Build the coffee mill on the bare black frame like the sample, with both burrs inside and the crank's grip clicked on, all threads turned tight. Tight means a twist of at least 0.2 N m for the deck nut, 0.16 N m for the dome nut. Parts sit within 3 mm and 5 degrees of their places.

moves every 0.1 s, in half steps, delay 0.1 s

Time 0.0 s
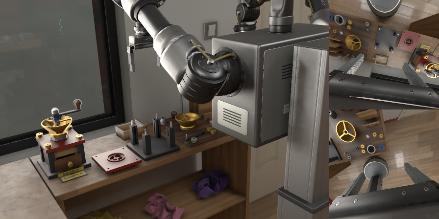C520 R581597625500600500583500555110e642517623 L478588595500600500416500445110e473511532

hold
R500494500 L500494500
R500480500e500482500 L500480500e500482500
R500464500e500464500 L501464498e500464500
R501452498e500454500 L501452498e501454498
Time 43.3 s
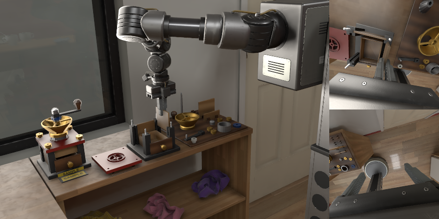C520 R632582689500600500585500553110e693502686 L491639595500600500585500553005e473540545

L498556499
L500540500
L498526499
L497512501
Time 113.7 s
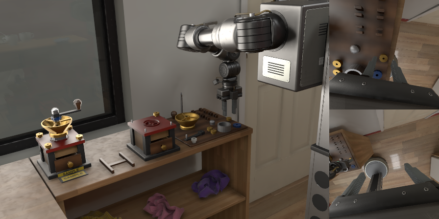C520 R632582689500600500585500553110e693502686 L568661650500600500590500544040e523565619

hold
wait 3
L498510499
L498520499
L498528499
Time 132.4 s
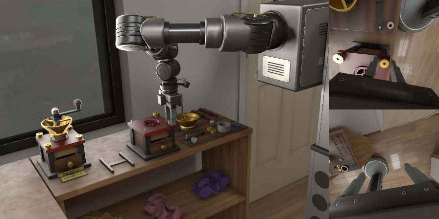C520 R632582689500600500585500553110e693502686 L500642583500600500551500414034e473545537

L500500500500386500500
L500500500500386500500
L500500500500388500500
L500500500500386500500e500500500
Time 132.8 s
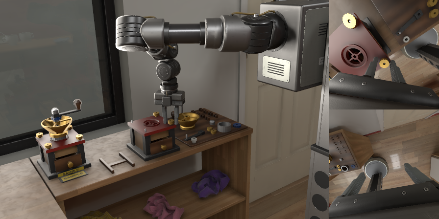C520 R632582689500600500585500553110e693502686 L500642583500600500598500481034e473545536

L500500500500386500500
L500500500500388500500
L500500500500388500500e500498500
L500500500500386500500
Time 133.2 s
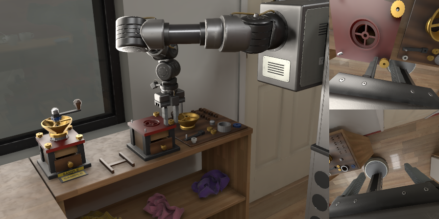C520 R632582689500600500585500553110e693502686 L500642583500600500581500559034e473546536

L500498500498386499500
L501498498498386499500
L500500500500388500500e500498500
L500502500500388500500
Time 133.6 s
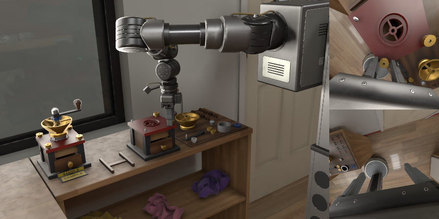C520 R632582689500600500585500553110e693503686 L500642583500600500509500600034e473546536

L500500500500386500500
L500498500500386500500e499498497
L501500498500386500500
L500500500500386500500
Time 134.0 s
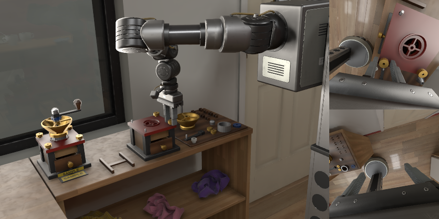C520 R632582689500600500585500553110e693502686 L500642583500600500433500574034e473546536

L500500500498388499500
L500500500498394499500e498496499
L502500501500432500500
hold
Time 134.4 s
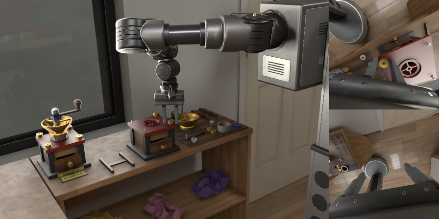C520 R632582689500600500585500553110e693502686 L499642583500600500400500502034e473546536

L501500498500496500500
L501500498500500500466
hold
L500500500
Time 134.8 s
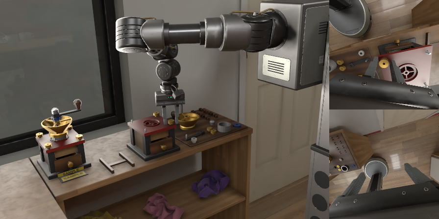C520 R632582689500600500585500553110e693502686 L500642583500600500400500491034e473546536

hold
hold
hold
L500500500500546500500
L500500500500592500500
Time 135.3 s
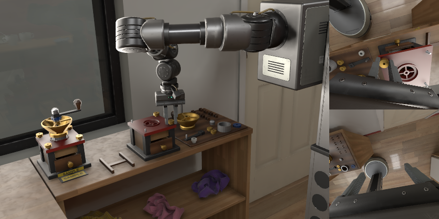C520 R632582689500600500585500553110e693502686 L500642583500600500400500491024e473546536

L500500500500612500500
L500500500500614500500e498492499
L500500500500612500500
L500500500500614500500
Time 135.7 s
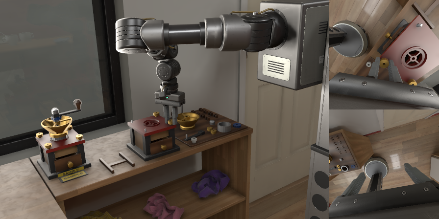C520 R632582689500600500585500553110e693502686 L500642583500600500420500560024e473546536

L500500500500614500500
L500500500500614500500e500498500
L500500500500614500500
L500500500500614500500
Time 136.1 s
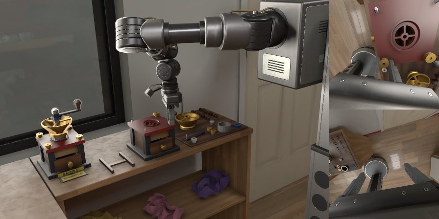C520 R632582689500600500585500553110e693502686 L500642583500600500491500600024e473546537

L500500500500614500500e499492502
L500500500502612501500
L500500500500614500500
L500500500501614498500
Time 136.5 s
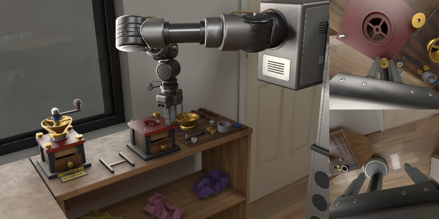C520 R632582689500600500585500553110e693502686 L500642583500600500568500573024e473545537

L500500500501614498500e500494500
L500500500500612500500
L500500500502614501500
L500500500502614501500
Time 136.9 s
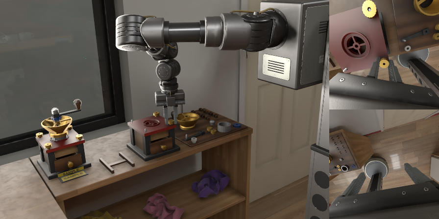C520 R632582689500600500585500553110e693502686 L500642583500600500600500499024e473545537

L498500499500612500500e499496497
L498500499500614500500
L498500499500614500500
L498500499500614500500e500498500
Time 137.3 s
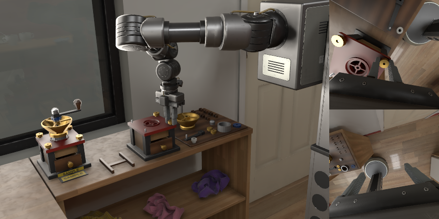C520 R633582689500600500585500553110e693502686 L500642583500600500566500425024e473545537

L498500499500612500500
L498500499500606500510
L498500499500566500500e500496500
L500500500500526500500
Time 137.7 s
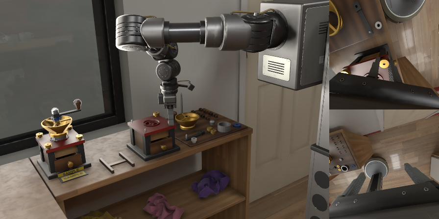C520 R632582689500600500585500553110e693502686 L500642583500600500491500400027e473545537

hold
hold
hold
L500500500500454500500
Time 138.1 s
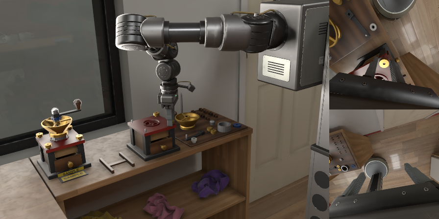C520 R632582689500600500585500553110e693502686 L500642583500600500480500402034e473544537

L500500500500408500500
L498500499500388500500e499498497
L500498500500386500500
L500500500500386500500
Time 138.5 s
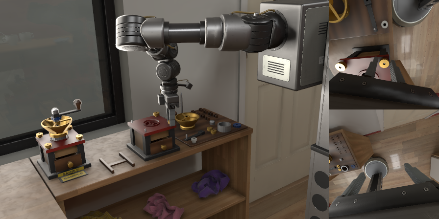C520 R632582689500600500585500553110e693502686 L500642583500600500533500405034e473544537

L501502498500388500500
Re501500498 L500500500500388500500e501498498
L500498500500388500500
L500498500500386500500
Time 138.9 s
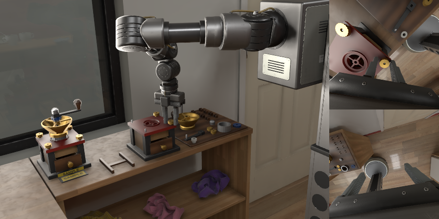C520 R632582689500600500585500553110e693502686 L500642583500600500592500461034e473545537

L501500498500386500500
L502500501500388500500e500500500
L502500501500388500500
L500500500500386500500
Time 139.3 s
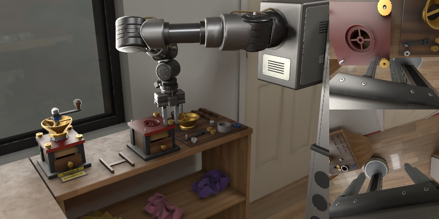C520 R632582689500600500585500553110e693502686 L500642583500600500591500541034e473545536

L500500500500386500500e500498500
L500500500498386499500
L500500500498388499500
L500500500500388500500
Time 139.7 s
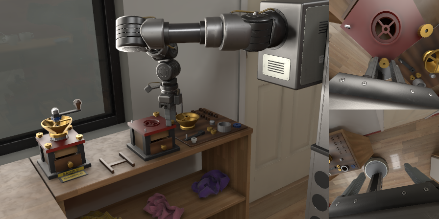C520 R632582689500600500585500553110e693502686 L500642583500600500530500595034e473545537

L500500500500386500500e500500496
L500498500500386500500
L500498500500388500500
Re502500501 L501500498500388500500e500498500
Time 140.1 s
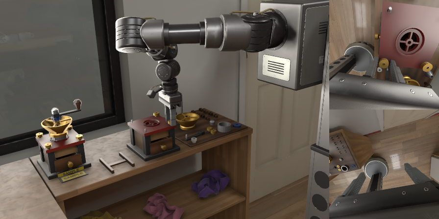C520 R632582689500600500585500553110e693502686 L499642583500600500450500587034e473546536

L501500498498386499500
L500500500498388499500
L500500500500386500500
L500500500500386500500e501500498
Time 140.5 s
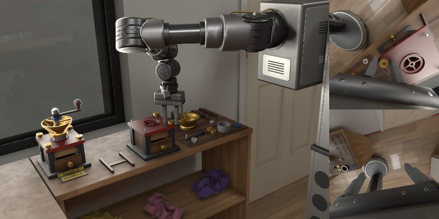C520 R632582689500600500585500553110e693502686 L500642583500600500402500522034e473546536

L500500500500394500500
L500500500500434500500
L500500500500476500500
hold
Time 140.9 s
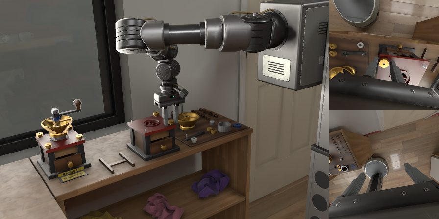C520 R632582689500600500585500553110e693502686 L500642583500600500411500454034e473547536

L502500501500500500466
hold
hold
hold
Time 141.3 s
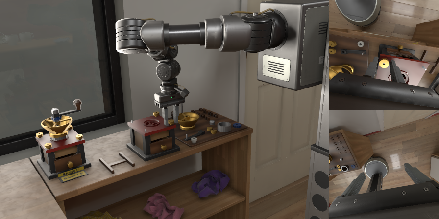C520 R632582689500600500585500553110e693502686 L500642583500600500412500452029e473547536

hold
hold
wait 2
L500498500500542500500
L500498500500584500500e498492499
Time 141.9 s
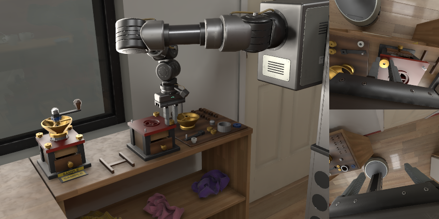C520 R632582689500600500585500553110e693502686 L500642583500600500411500455024e473547536

L500498500500602500500
L500498500500604500500
L498498499500604500500
L498498499500604500500e499494497
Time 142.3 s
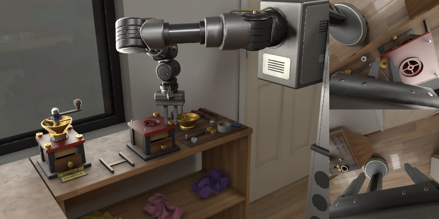C520 R632582689500600500585500553110e693501686 L500642583500600500404500527024e473546537

L498498499502604501500
L498498499502604501500
L498498499500604500500
L498498499500604500500e501496503
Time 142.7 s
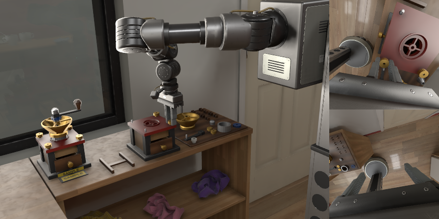C520 R632582689500600500585500553110e693502686 L500642583500600500450500586024e473546536

L498498499500602500500
L498500499502604501500
L498498499502604501500e502496501
L498498499502604501500
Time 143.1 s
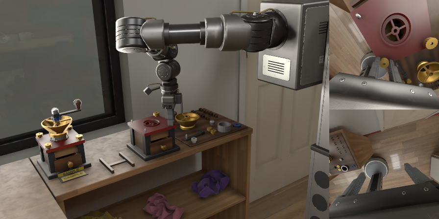C520 R632582690500600500585500553110e693502686 L500642583500600500523500597024e473546536

L498498499502602501500
L500498500502604501500e500496500
L500498500502604501500
L500498500502604501500
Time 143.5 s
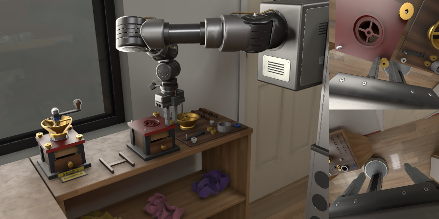C520 R632582689500600500585500553110e693502686 L500642583500600500584500555024e473546537

L500498500500604500500e500498500
L500498500500604500500
L500498500500604500500
L500500500500600500500e498492499
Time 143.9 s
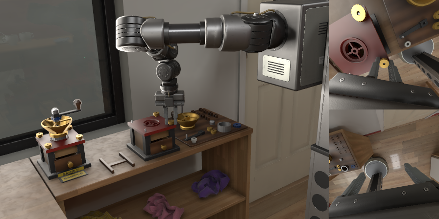C520 R632582689500600500585500553110e693502686 L500642583500600500598500481024e473545537

L500498500500578500500
L500498500500552500500
L500498500500528500500
hold
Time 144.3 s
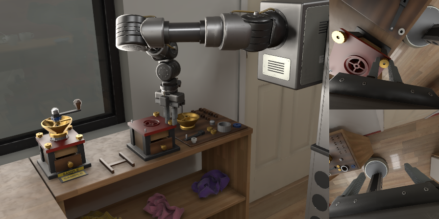C520 R632582689500600500585500553110e693502686 L500642583500600500578500437024e473545537

hold
L500500500500502500510
hold
hold
hold
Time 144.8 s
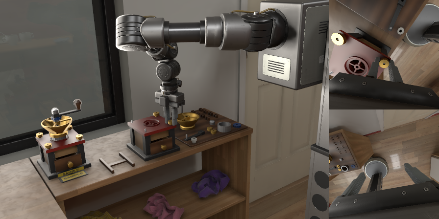C520 R632582689500600500585500553110e693502686 L500642583500600500576500435033e473545537

L500496500
L500484500
L502470501500498500500
L512454511500488500500
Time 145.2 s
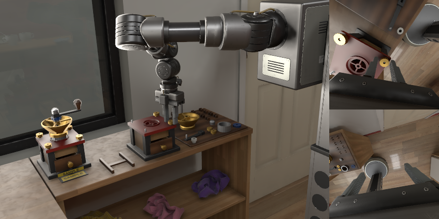C520 R632582689500600500585500553110e693502686 L500640583500600500576500435034e473544537

L526450523500472500500
L544480541500456500500
L556518552500442500500e509498595
L560540558500436500500
